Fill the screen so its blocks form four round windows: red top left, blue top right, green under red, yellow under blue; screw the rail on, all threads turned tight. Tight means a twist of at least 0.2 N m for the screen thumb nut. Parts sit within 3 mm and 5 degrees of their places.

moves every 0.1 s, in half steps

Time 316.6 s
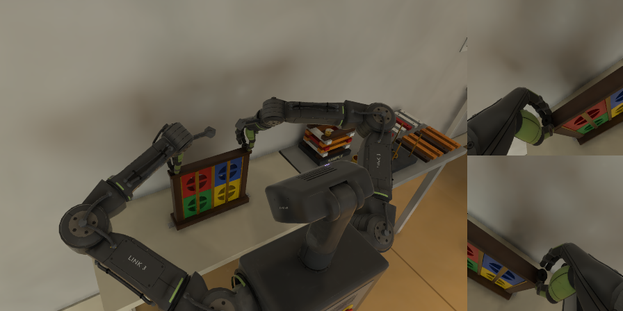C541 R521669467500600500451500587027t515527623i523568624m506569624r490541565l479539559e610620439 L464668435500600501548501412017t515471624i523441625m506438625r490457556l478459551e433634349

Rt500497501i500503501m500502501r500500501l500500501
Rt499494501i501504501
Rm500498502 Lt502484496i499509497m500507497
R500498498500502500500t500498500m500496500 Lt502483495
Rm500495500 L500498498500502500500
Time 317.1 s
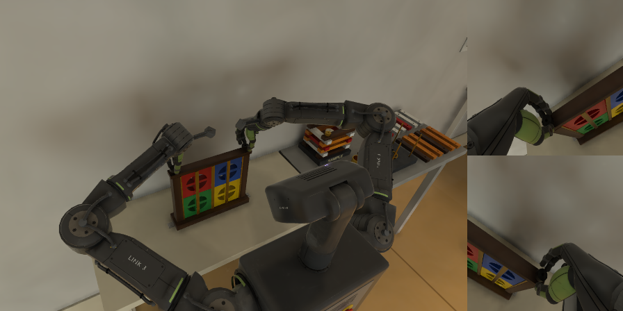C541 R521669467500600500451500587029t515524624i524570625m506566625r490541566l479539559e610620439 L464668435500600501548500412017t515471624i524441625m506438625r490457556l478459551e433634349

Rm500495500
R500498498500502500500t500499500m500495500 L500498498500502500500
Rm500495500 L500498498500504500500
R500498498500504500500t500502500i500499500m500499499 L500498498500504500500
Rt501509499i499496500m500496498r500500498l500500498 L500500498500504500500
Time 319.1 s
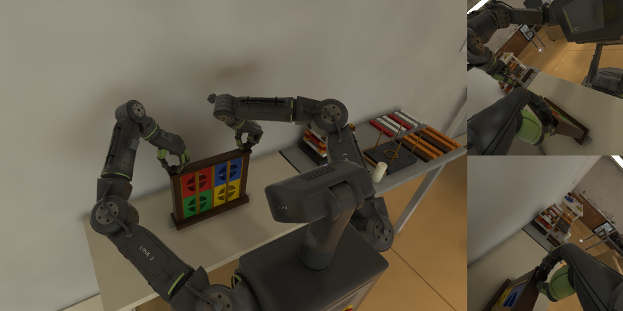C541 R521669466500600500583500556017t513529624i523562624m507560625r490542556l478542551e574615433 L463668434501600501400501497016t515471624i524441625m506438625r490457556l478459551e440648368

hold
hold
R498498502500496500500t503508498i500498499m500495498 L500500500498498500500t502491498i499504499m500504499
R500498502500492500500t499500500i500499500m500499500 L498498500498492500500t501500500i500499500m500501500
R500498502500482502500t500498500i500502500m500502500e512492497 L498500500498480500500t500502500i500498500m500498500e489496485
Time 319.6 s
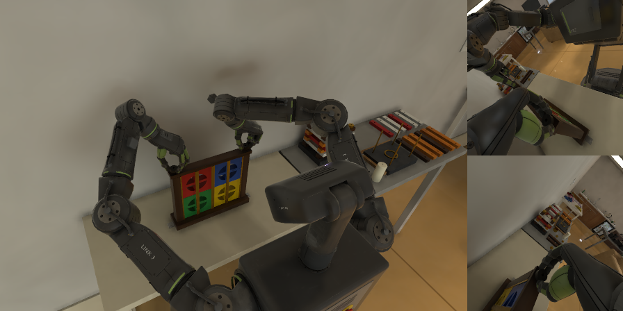C541 R521669466501600500582500557018t514528624i523563624m507560625r490542556l478542551e574615433 L463668434501600500400501496018t515471624i524440625m506437625r490457556l478459551e440648368

R498498502500468502500t500496500i500504500m500504500 L500500500498466500500t500504500i500497500m500496500
R498498500500438500500 L500500498500440502500t500505500i500497500
R500498500500412500500i500501500m500502500 L500498498500414502500t500503500
R504498496500402500500t500500499i500499500e588496516 L502496498500402500500t500501500i500499499m500499499e459494421
R504498496502402500500t500501500i500499500m500504500r500499501l500499501 L502496498500400500500i499500499
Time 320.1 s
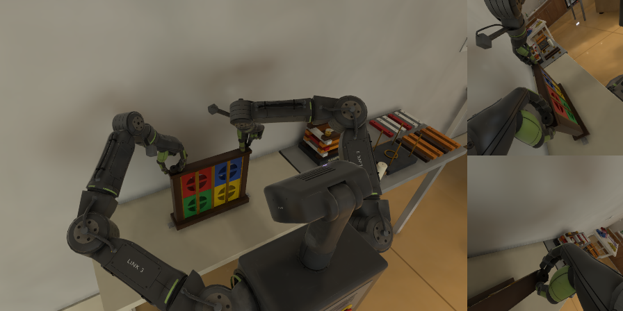C541 R520669467501600499532500595025t514525624i523566624m507564626r490542556l478542551e589612435 L463668434500600500422500438027t515476624i525435625m506432625r490457556l478459551e431648353

R502498498502402502500i500501501r500497503 L502496500500400500500
R502500500500402500500t501500501m500504500r500498506l501498505e590534520 L502498500500400500500
R504498500500402500500i500502501 L504498500500402500500
R502496498500402500500i501501500 L504498498500402500500i500502500
R502498500500404500500i501501500r500500502l500500502e556552519 L502496498500402500500e519454512
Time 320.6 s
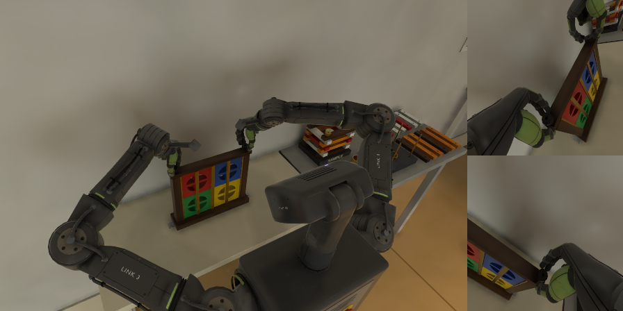C541 R521669466501600500443500582028t514525624i523567625m507569626r490540562l479540556e612622440 L463668434500600499504499400028t515476624i524434625m506432624r490457556l478459551e429639344

R502500502500406500500r500500502l500500502 L500496500500404500500
R502498500500408500500r500500502e518564524 L500498500500406500500i499502500
R502498500500408500500r500500502l500500502e497578530 L500500498500408500500
R502500500502406500500r500500502 L500498498500406500500i499502499
R500500498502404500500 L502498498500404500500e558462563
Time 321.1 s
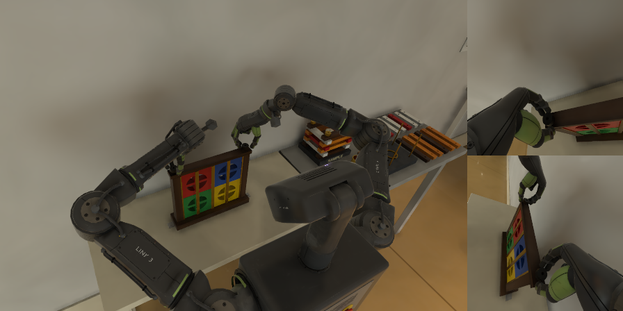C541 R521669467500600500400500507028t514525624i524568625m507569626r490540565l478539559e615639447 L463668434500600500581500441027t515476624i524436625m506432624r490457556l478459551e439629356

R500498498502402500500l500500501 L504498498500402500500e575440557
R500498498502400500500 L502498496498400500500e591428550
R500498496502400498500 L500496496500400500500e593444550
R500498496502402498500 L500496496500402500500i500502500
R498498496500430500500 L500496496500432500500
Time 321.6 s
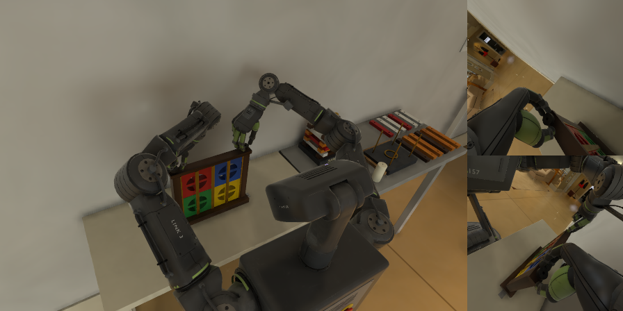C541 R521669467500600500435500424029t514525624i524568625m507569626r490540566l478539559e593643450 L463668434500600500595500531027t515476624i524436625m506432624r490457556l478459551e460616370

R498498496500470500500 L500500496500472500500
hold
Li500499500
hold
L500498500i500499500
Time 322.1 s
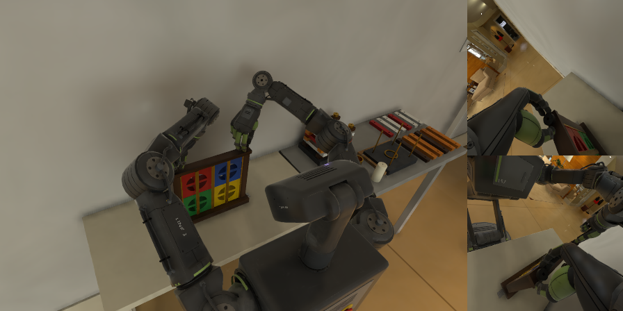C541 R521669466500600499446499416029t514525624i524568625m507569626r490540566l478539559e589643449 L463668434500600500591500542027t515476624i524436625m506432624r490457556l478459551e462617372

hold
R500500500
Li500498500r500501501l500500501
Lt500499500i500497501m500500501r500502504l500500503
Lr500501503l500501503
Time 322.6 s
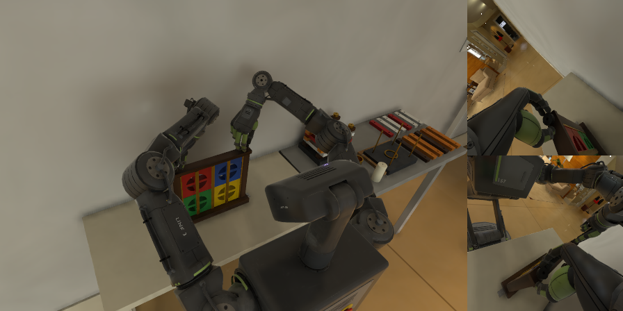C541 R521669467500600499446499416029t514525624i524568625m507569626r490540566l478539559e589643449 L463668434500600500591500542028t515476624i524434625m506432625r490458557l478459552e462617372

Li500498500r500502506l501502505
Rt501506500i500495500m500494500 Lt500495500i500506500m500505500r500502507l501502506
R500498496502502500500 L500498496500502500500t500495500r500501506
R500498496502504500500i500497500m500494500 L500498496500504500500t500495500m500505500
Rt500504500i499501500m500500499 L500498498t500501500i500501500m500505500
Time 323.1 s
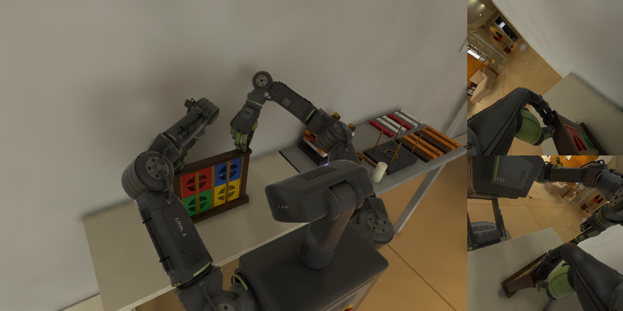C541 R521669467500600500445500417021t515530625i524565626m507565626r490540566l478539559e589643449 L463668434500600500591500541021t515472625i524437626m506437625r490460565l479461559e462617372

R502498500500504500500t500504499i499496499m500496498 L500498498500502500500m500505500
Rt501510497i499493498m499493497r500501498l501500498 L500498498500504500500t500497499i499503499m500501499
R500498498500504500500t502515495i499489497m499489496r500500497e504492498 L502498498500506500500t501489497i499506498m500503498r500500499l500500499
R500498498500506500500m499489496l501500497e504494500 L502498498500506500500t501484496i499508498m500504497r500500497l500500497
R500496498500514500500t501515495i498489497r500500497e516500499 L500498498500514500500m500505498l501500497
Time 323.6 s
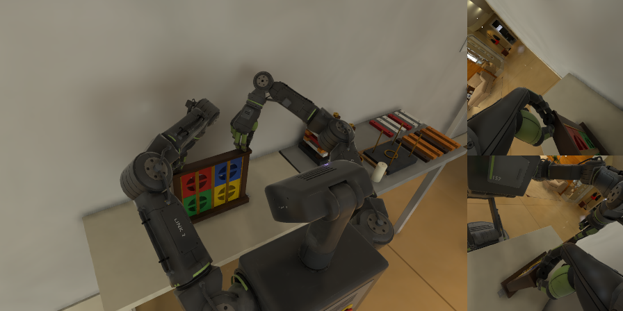C541 R521669467500600500442500419017t515532624i524564625m506564625r490540563l479539557e590642449 L463668434500600500593500537018t515471624i524438626m506439625r490460565l479461558e461617372

R502496498500536500500r500500497l500500498 L500498498502536500500t501487497r500500497e486488477
R502496498500560500500m500492497r500500497l500500498 L500498498502560500500i498508498m499505498r500500497l501499498e482472457
R500496498500584502500r500500497l500500498 L500498498502584500500t502486496i498509497m499506497l500500498e467474443
R500496500500600502500 L502498498500600500500r500500497l500500498
R500496500500604502500r500501497l500501498 L502498498500602500500t502485496m500506498r500500497l500500498
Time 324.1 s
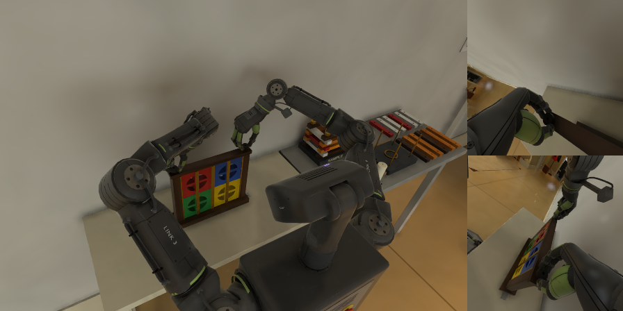C541 R521669467501600500405501469017t515532624i524564626m506563625r491540559l479540554e608641448 L463668434500600500597500475017t515470624i524437626m506439625r490460560l479461555e452613359

R500496498500602502500e560460477 L502498498502600500500t501485496i498511497m500507498l500499498
R500496498500598502500 L502498498502598498500t501484495i498512496m500507497r500499498l500499498
R500496500500594502500t502516495m500494498r499501499l500501498e516446476 L502498498500594498500m500508497l500499498
R500496500500594502500 L502498498500592500500r499499498
R500496500500594502500 L504498498502592500500
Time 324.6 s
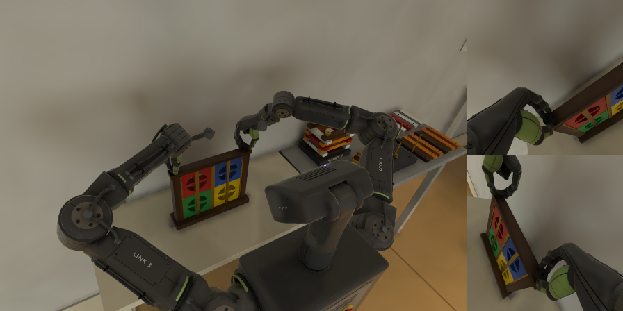C541 R521670466501600500418501557017t515530624i524563625m506562625r490541557l478541551e617629442 L463668434499600500539500408017t515470624i524437626m506439625r490459557l478459552e436623343

R500496500500594502500i498492498r500501499 L504498498500592498500
R500498500500594500500e440448483 L504498498500592498500r500498499l500499499
R500498500500594500500 L502498498500594498500e479564512
R500496502500596500500 L502498496500596498500
R500498502500598500500e406468482 L502498496498596498500
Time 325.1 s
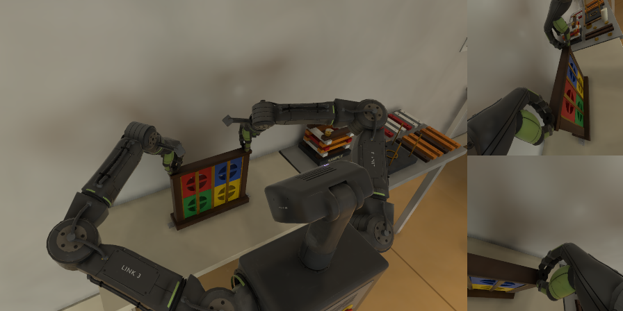C541 R521669467499600500492500600017t514529624i524562625m506561625r490542556l478541551e601616438 L463668434499600501453500412017t515469624i524437626m506438625r490457556l478458550e429639343

R502498502500602498500e399470473 L504498496498600498500
R502498502498606498500 L504498496498606498500
R502498502500608500500e400504481 L504498496498608498500
R502498500500600500500 L504498496498600500500
R502496500500564498500t507519495i499495498r500501500 L503498494498564500500
